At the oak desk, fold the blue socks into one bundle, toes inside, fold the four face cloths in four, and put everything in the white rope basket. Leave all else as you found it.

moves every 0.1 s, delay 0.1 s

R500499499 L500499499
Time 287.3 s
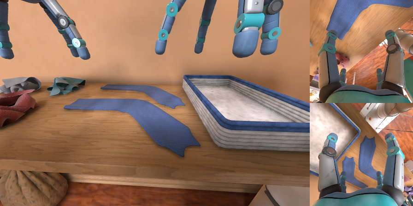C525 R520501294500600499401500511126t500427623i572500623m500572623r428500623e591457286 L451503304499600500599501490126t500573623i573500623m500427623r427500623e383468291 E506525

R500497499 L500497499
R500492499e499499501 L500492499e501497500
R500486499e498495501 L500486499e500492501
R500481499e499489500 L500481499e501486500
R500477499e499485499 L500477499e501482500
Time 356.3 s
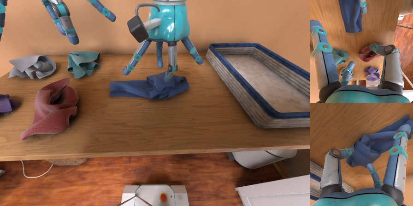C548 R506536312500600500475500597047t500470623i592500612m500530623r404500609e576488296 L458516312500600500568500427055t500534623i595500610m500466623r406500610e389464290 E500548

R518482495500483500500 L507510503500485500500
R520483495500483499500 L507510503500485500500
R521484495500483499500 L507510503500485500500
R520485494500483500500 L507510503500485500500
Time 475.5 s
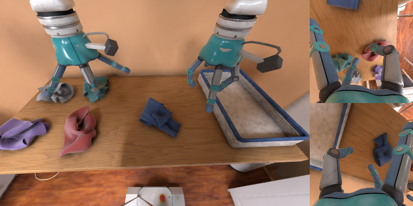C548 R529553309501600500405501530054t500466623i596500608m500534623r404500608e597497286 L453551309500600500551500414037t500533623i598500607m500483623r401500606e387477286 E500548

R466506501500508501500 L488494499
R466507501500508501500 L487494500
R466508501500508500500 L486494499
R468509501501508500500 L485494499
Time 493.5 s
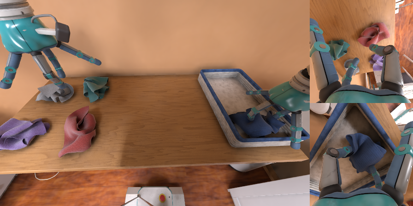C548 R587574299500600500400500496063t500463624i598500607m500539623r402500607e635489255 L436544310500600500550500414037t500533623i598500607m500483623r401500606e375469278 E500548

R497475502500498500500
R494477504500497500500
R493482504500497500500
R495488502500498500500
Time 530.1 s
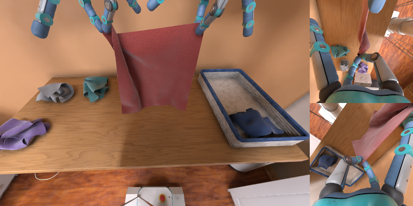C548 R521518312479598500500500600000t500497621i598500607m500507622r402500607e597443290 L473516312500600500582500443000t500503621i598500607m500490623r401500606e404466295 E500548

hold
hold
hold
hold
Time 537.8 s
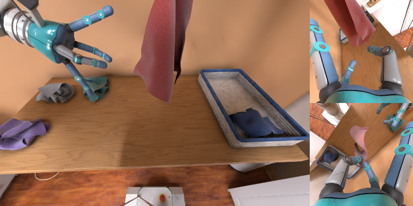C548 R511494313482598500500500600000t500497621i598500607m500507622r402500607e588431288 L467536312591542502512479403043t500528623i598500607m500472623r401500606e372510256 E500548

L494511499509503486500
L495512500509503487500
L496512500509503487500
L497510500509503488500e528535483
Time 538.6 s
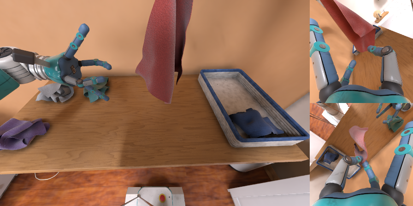C548 R511494313482598500500500600000t500497621i598500607m500507622r402500607e588431288 L464543313600509500500500400043t500528623i598500607m500472623r401500606e396537242 E500548

L499503498e519507497
hold
hold
hold
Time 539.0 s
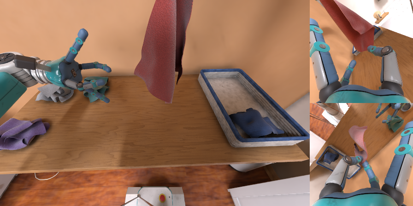C548 R511494313482598500500500600000t500497621i598500607m500507622r402500607e588431288 L464545312600508500500500400043t500528623i598500607m500472623r401500606e409542240 E500548

hold
L501498500
hold
hold
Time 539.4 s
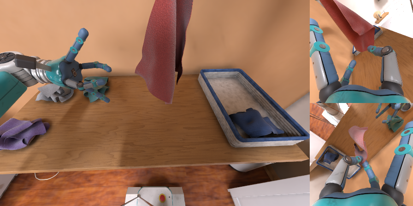C548 R511494313482598500500500600000t500497621i598500607m500507622r402500607e588431288 L464545312600508500500500400043t500528623i598500607m500472623r401500606e409542240 E500548

hold
hold
hold
hold
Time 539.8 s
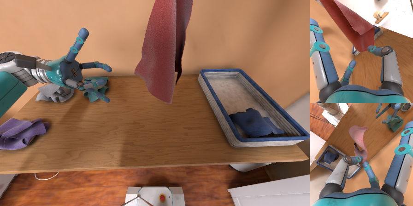C548 R511494313482598500500500600000t500497621i598500607m500507622r402500607e588431288 L464545312600508500500500400043t500528623i598500607m500472623r401500606e409542240 E500548

hold
hold
hold
hold
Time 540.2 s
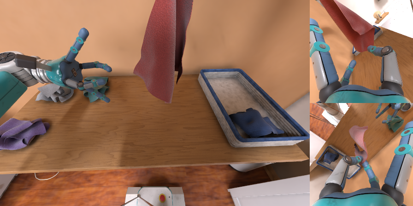C548 R511494313482598500500500600000t500497621i598500607m500507622r402500607e588431288 L464545312600508500500500400043t500528623i598500607m500472623r401500606e409542240 E500548

hold
hold
hold
hold
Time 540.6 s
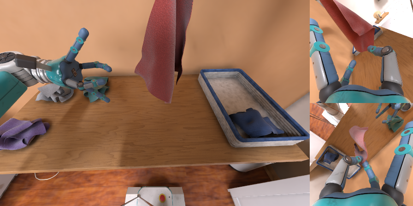C548 R511494313482598500500500600000t500497621i598500607m500507622r402500607e588431288 L464545312600508500500500400043t500528623i598500607m500472623r401500606e409542240 E500548

hold
hold
L502495498500500501500
L505491497500499502500
L509487495500499504500
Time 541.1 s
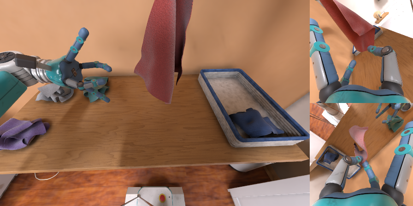C548 R511494313482598500500500600000t500497621i598500607m500507622r402500607e588431288 L464544312600509500500500400043t500528623i598500607m500472623r401500606e409542240 E500548

L512485494500500506500
L514486494500500507500
L515488495500500507500
L516491496500500506500
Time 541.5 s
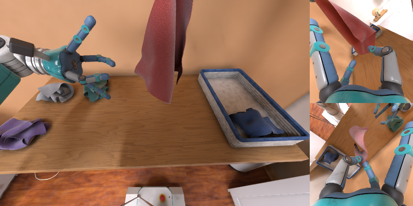C548 R511494313482598500500500600000t500497621i598500607m500507622r402500607e588431288 L469539310598517501501500400043t500528623i598500607m500472623r401500606e408542239 E500548

L517494496500500505500
L518497497500500503500
L517499498
L514500498501500501500
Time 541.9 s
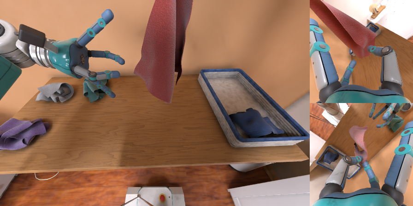C548 R511494313482598500500500600000t500497621i598500607m500507622r402500607e588431288 L477537309597525501501500400043t500528623i598500607m500472623r401500606e410542240 E500548

L510499499
L505499499
hold
hold
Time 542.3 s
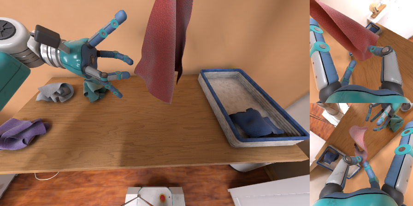C548 R511494313482598500500500600000t500497621i598500607m500507622r402500607e588431288 L481537309597526501501500400043t500528623i598500607m500472623r401500606e412542241 E500548

hold
hold
hold
L499500499
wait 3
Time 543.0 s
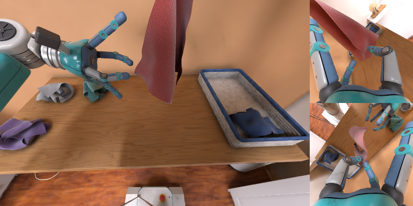C548 R511494313482598500500500600000t500497621i598500607m500507622r402500607e588431288 L481538309597525501501500400043t500528623i598500607m500472623r401500606e411542241 E500548

L502499499
L505499499
L509500498
L512501498e510501500
L514501498e511501500
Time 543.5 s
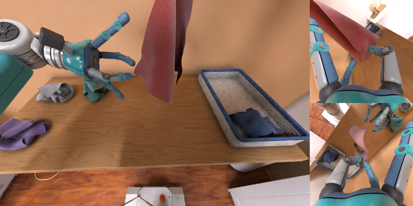C548 R511494313482598500500500600000t500497621i598500607m500507622r402500607e588431288 L483538309597526501501500400043t500528623i598500607m500472623r401500606e412543241 E500548

L514501499e509501501
L510500499
L506499499
L503499499
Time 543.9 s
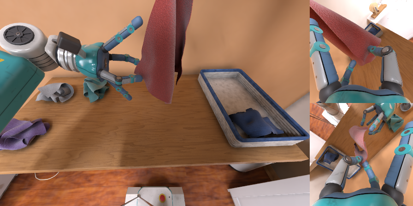C548 R511494313482598500500500600000t500497621i598500607m500507622r402500607e588431289 L488539308597526501501500400043t500528623i598500607m500472623r401500606e416543241 E500548

hold
hold
Lt500492500m500509500
Lt500482500m500510501
Lt500481499m500512500
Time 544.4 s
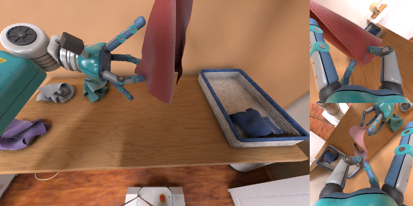C548 R511494313482598500500500600000t500497621i598500607m500507622r402500607e588431288 L489539308597526501501500400041t500527623i598500607m500473623r401500606e417543241 E500548

Lt500479495m500513497
Lt500484494m500515495
Lm500515494
Lm500514495
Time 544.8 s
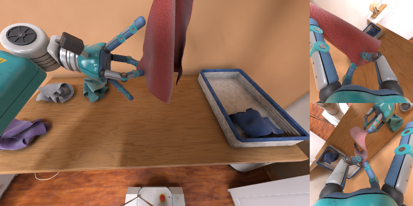C548 R511494313482598500500500600000t500497621i598500607m500507622r402500607e588431288 L489539308597526501501500400000t500502620i598500607m500489621r401500606e417543241 E500548

hold
hold
Lm500512494
hold
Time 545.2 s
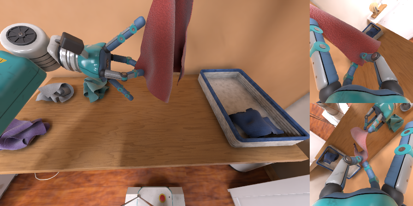C548 R511494313482598500500500600000t500497621i598500607m500507622r402500607e588431288 L489539308597526501501500400000t500504621i598500607m500491623r401500606e417543241 E500548

hold
hold
hold
hold
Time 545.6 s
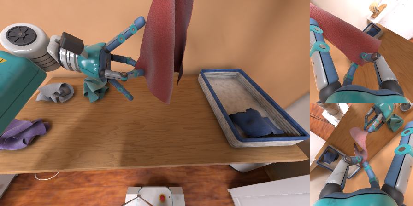C548 R511494313482598500500500600000t500497621i598500607m500507622r402500607e588431288 L489539308597526501501500400000t500504621i598500607m500491623r401500606e417543241 E500548

hold
hold
hold
hold
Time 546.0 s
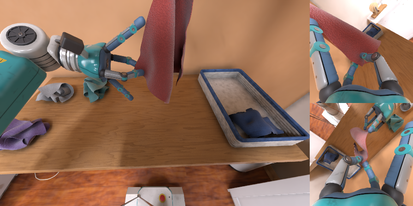C548 R511494313482598500500500600000t500497621i598500607m500507622r402500607e588431288 L489539308597526501501500400000t500504621i598500607m500491623r401500606e417543241 E500548

hold
hold
hold
hold
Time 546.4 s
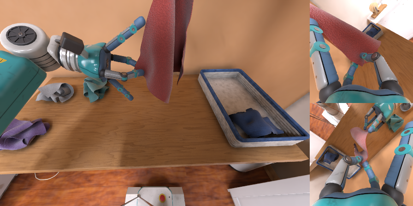C548 R511494313482598500500500600000t500497621i598500607m500507622r402500607e588431288 L489539308597526501501500400000t500504621i598500607m500491623r401500606e417543241 E500548

R501500499 L498498499499500502500
R502501498 L496497498499500505500
R503502497 L494496498500501507500
R503503497 L492495498500501509500
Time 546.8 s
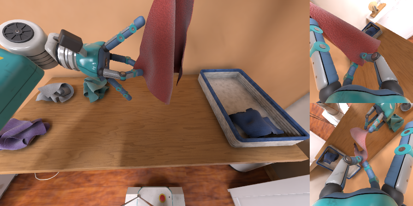C548 R512494312482598500500500600000t500497621i598500607m500507622r402500607e589432288 L488539308596529501501499400000t500504621i598500607m500491623r401500606e415543242 E500548

R504504497 L490493499500500510500
R504505497500500499500e502499499 L490493499500500512500
R505506497e502499499 L490492498500500512500
R505506497 L490491498500501512500
